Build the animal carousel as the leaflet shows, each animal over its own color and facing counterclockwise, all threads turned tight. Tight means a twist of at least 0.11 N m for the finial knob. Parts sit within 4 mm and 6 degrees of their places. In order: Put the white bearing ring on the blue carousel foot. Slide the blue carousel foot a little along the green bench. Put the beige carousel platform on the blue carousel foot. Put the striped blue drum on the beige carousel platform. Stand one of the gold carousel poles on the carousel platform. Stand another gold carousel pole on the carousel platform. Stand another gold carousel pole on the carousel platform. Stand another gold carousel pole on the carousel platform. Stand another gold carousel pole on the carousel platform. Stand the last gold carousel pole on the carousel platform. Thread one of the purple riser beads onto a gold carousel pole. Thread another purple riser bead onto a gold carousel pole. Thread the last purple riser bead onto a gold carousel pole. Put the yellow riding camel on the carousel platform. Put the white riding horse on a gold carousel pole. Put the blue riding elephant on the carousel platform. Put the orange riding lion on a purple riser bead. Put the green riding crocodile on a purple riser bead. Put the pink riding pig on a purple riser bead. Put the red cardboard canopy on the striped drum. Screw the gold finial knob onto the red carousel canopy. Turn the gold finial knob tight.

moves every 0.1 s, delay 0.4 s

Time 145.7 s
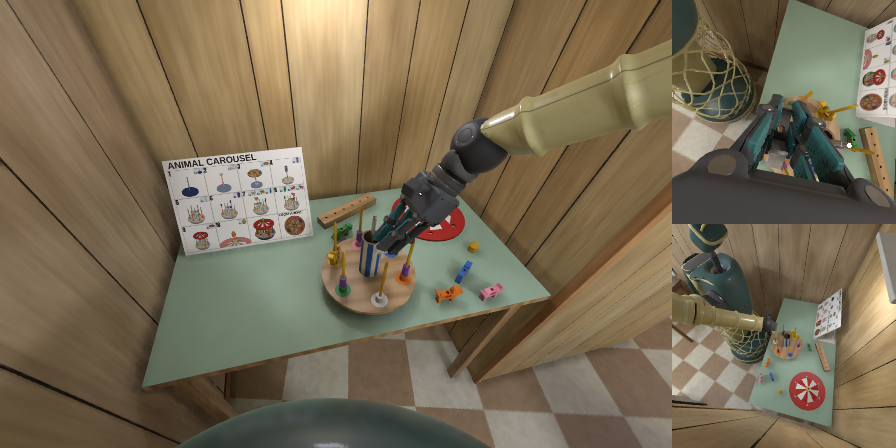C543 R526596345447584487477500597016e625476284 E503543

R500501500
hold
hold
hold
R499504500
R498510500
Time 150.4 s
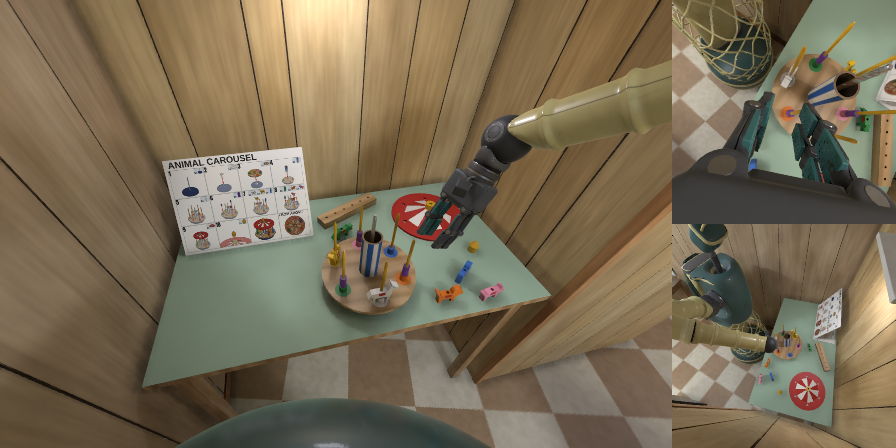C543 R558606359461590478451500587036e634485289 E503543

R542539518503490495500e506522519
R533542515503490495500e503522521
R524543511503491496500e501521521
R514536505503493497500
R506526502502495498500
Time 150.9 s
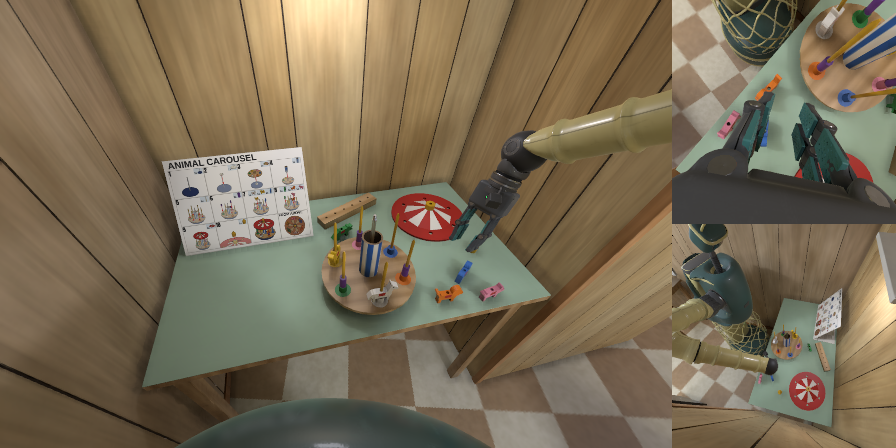C543 R584621371470592476437500578036e640496296 E503543

R502513500
R500504500
hold
hold
hold
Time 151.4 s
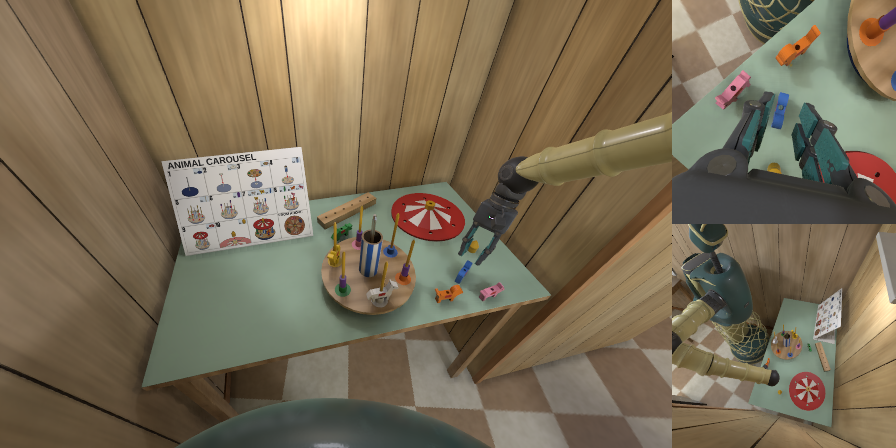C543 R595640376478595476426500568036e641506305 E503543

hold
R499500499
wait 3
R500509499
R500519498
R500528499e502515512
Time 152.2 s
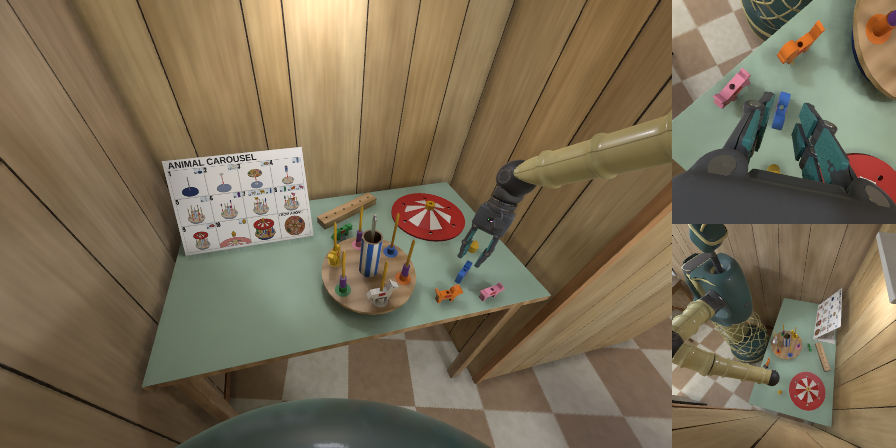C543 R595641376479595477426500567036e641506306 E503543

R500531500e502517513
R500527500e500515512
R500517500501500500500e500509507
R499508500e500504503
Re500501501
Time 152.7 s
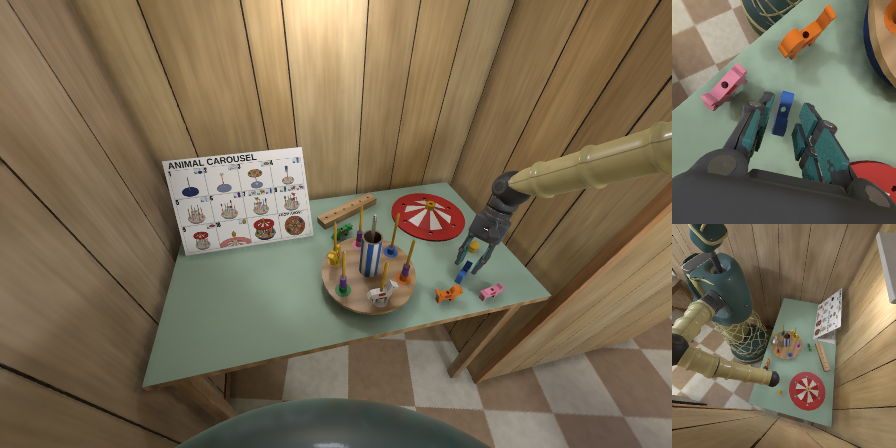C543 R595651375479595476426500567036e641510309 E503543

hold
R500499500500500500464
hold
hold
hold
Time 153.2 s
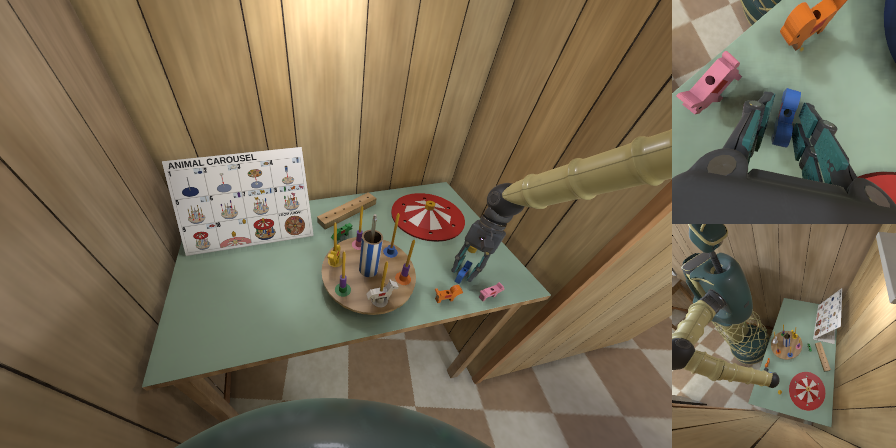C543 R595657375479595477426500567036e640515313 E503543

hold
hold
R499489500500498500500
R499476500500496500500
R498459500500489500500e499481485
R495448500500481499500e498478483
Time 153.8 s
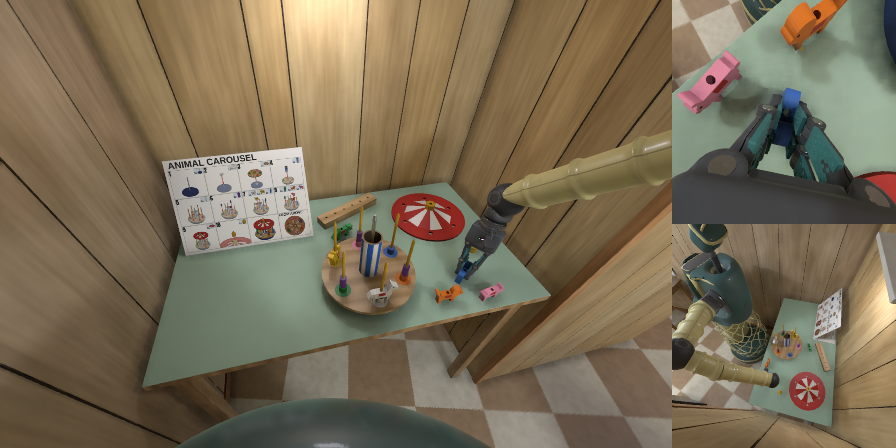C543 R596657375479595477426500567016e641515313 E503543

R490442502500475499500e493476486
R484442504499473500500e488477491
R476443506499472500500e483478497
R469447508499472500500e479480503
R461453510499472500500e475482509
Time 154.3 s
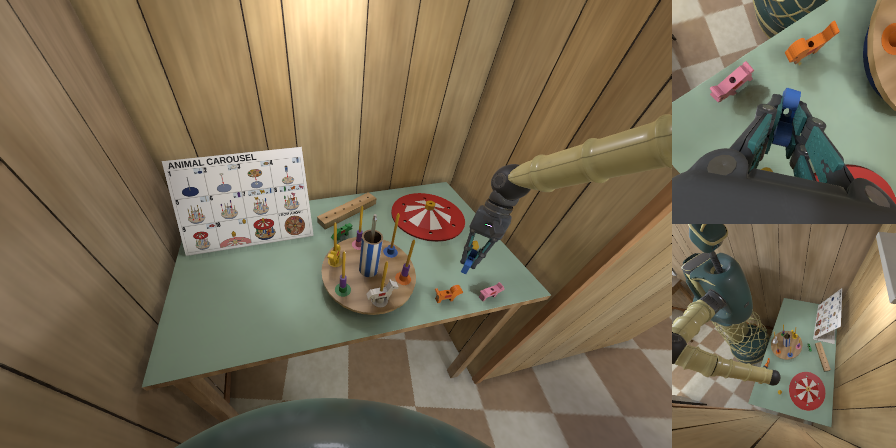C543 R595641375483595475416499554016e640507307 E503543

R454459512499473500500e471485514
R450466514500474500500e467487518
R447471514500475500500e464490520
R444475514500475500500e462492522
R443479515500474500500e462495523
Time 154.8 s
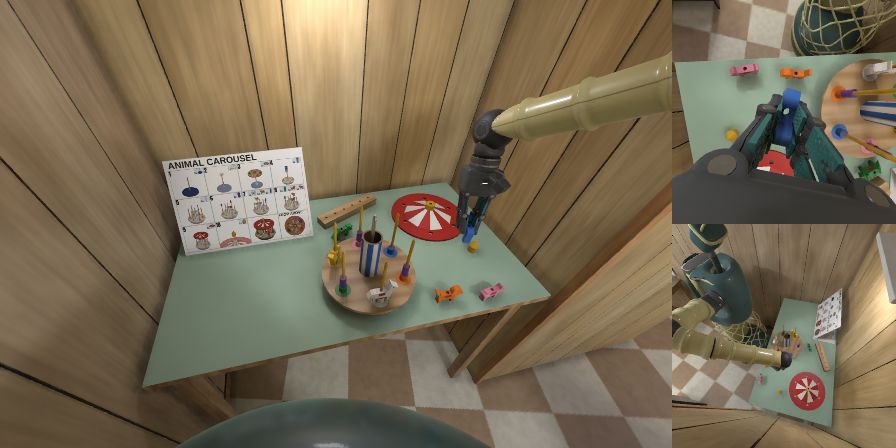C543 R581612379498595469400500506016e631495306 E503543

R446487515500473500500e462498524
R453496513500473500500e466502523
R468506508500479501500
R483512504501486501500
R495509501501493501500
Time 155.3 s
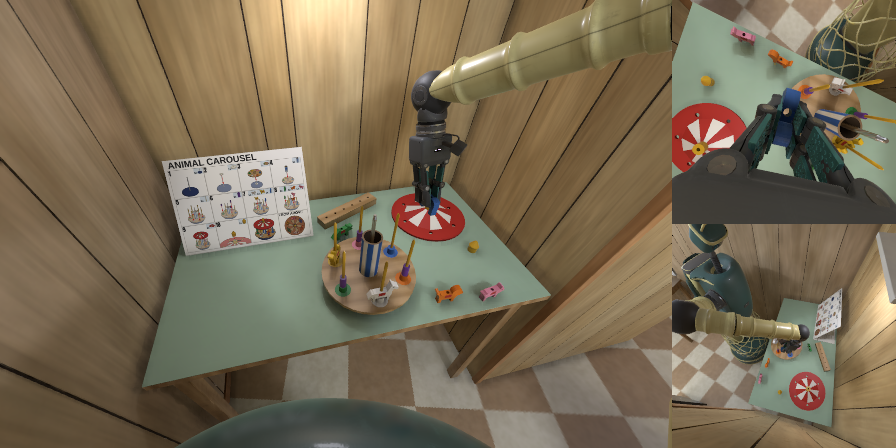C543 R552597386513595472409500459016e611490316 E503543

R499503500
hold
hold
R501505499
R502510497
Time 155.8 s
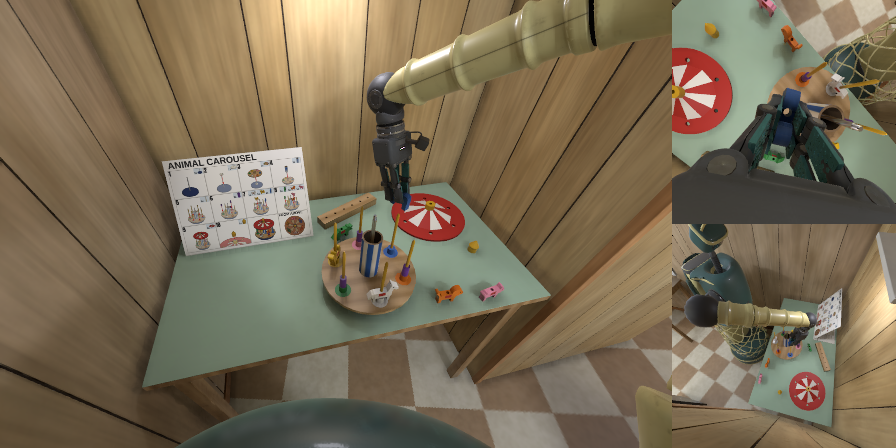C543 R538600390521595478427500431016e600492324 E503543

R502512498
R501512499
R500512500
R499513500e501507505
R499513500
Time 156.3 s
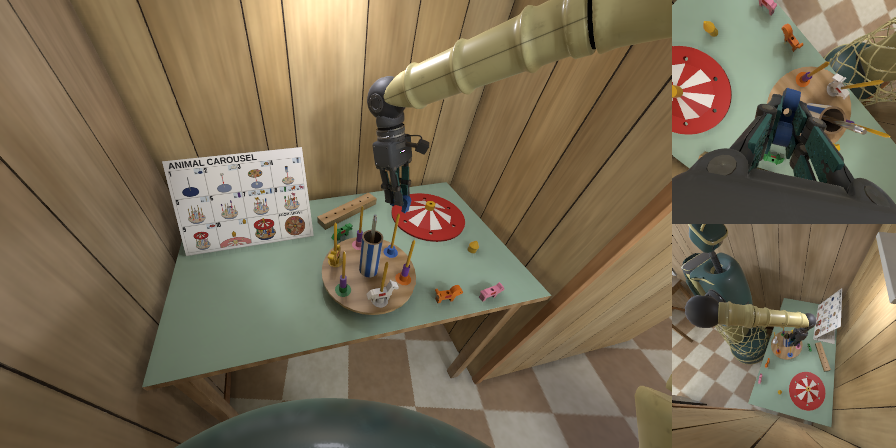C543 R538602389521595478427500431016e600492324 E503543

R500514500
R500514500
R500516499
R500525499e499511510
R499535500e498517514
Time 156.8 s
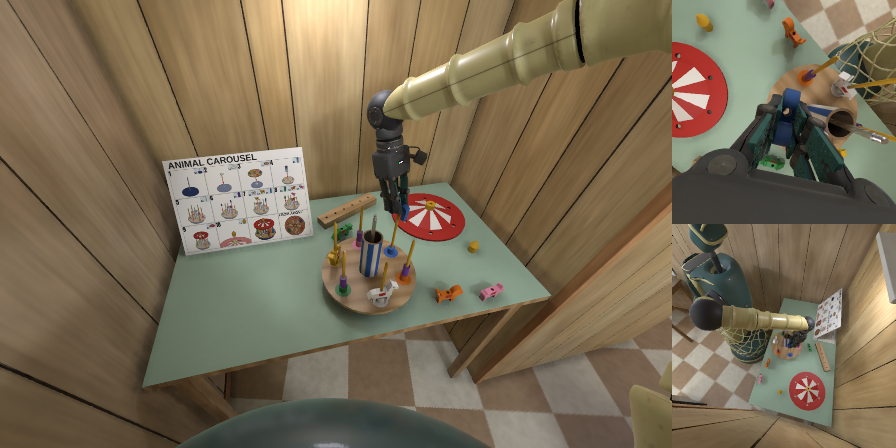C543 R538608389521595478427500431016e600495327 E503543

R500543501e496520517
R499545500e494521517
R499542500e494520516
R500535500e496518513
R500525500
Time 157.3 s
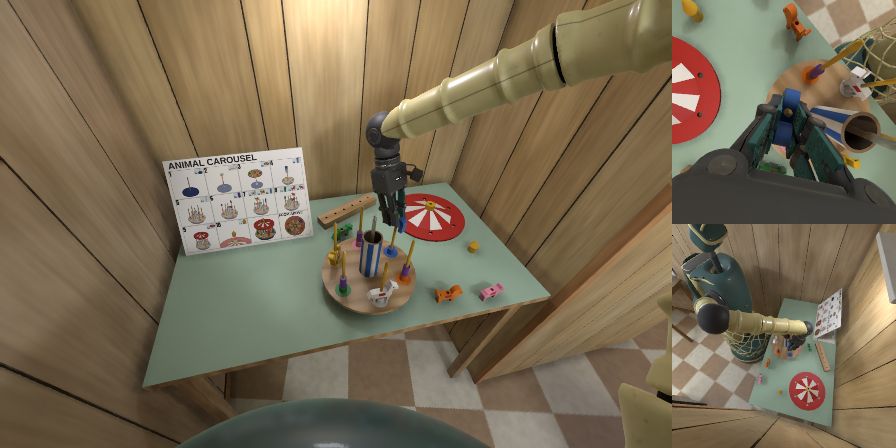C543 R538621389521595477427500432016e599500332 E503543

R500516499500500500520
R500507499
hold
hold
hold
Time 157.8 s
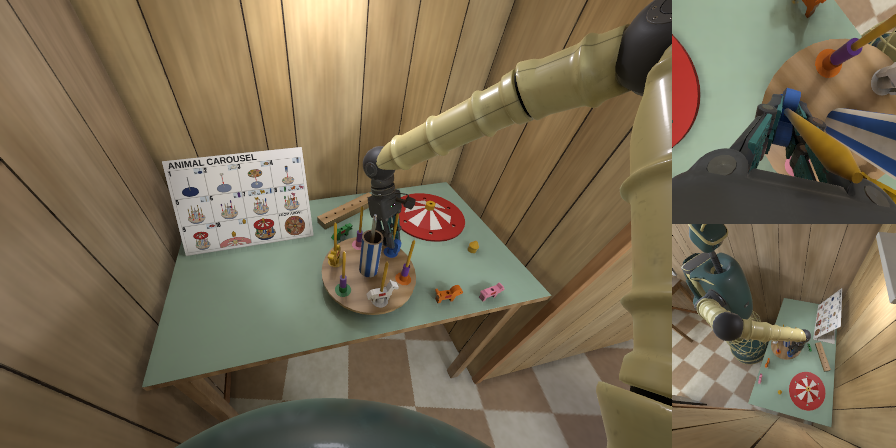C543 R538642389521595477427500432016e596511340 E503543

hold
hold
hold
R500489500
R500477500
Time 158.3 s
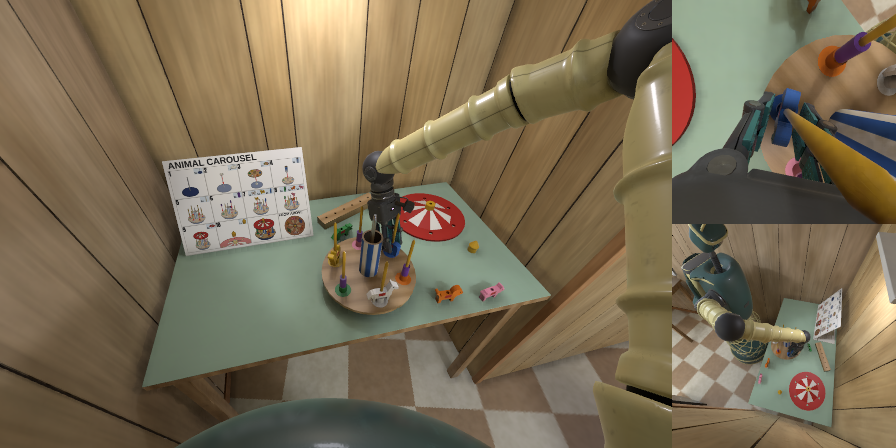C543 R538643389521595477427500432036e595511340 E503543

R499460500e508480484
R499448499e510476480
R500441500e509473477
R501440499501499501500e510473475
R504449496504492505500e522477471
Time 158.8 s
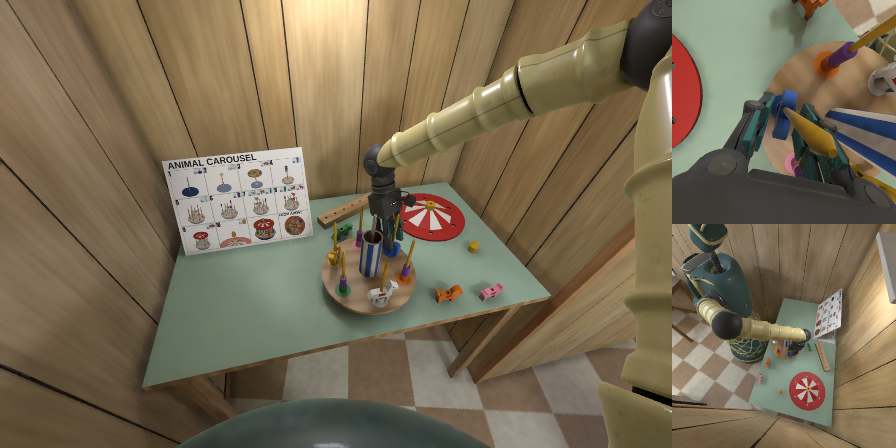C543 R538637389521595477427500432036e596509339 E503543

R510461492508484509500e536481465
R522481482510479512500e543481456
R530498474510477515500e544481448
R535514468509476516500e542484447
R538524465508477516500e539489450
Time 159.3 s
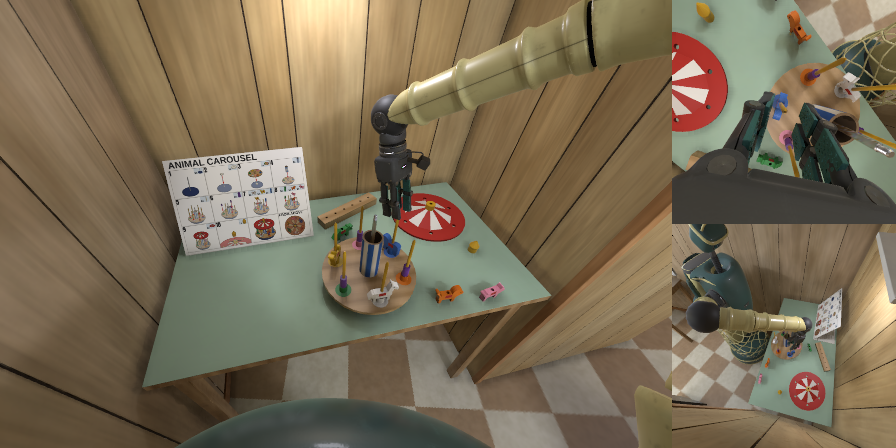C543 R540608388518597484433500426036e604495325 E503543

R538531466506479515500e535497459
R538534466504480515500e535506465
R536536468502481514500e537515472
R535538469502481514500e541525477
R530540472501481514500e542535484
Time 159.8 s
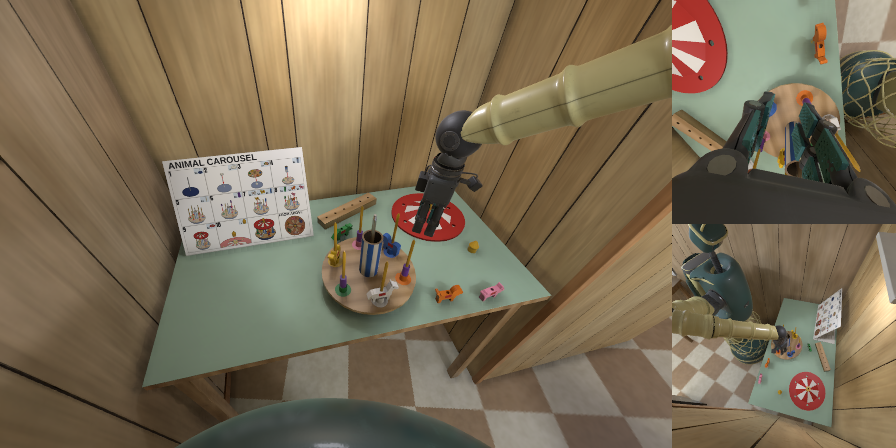C543 R557612373492600503470500405036e626486300 E503543

R525540476500482514500e539541490
R517535485499486511500e531540497
R508525493499490507500e522533501
R502512497e511518502
R500503499500498500500
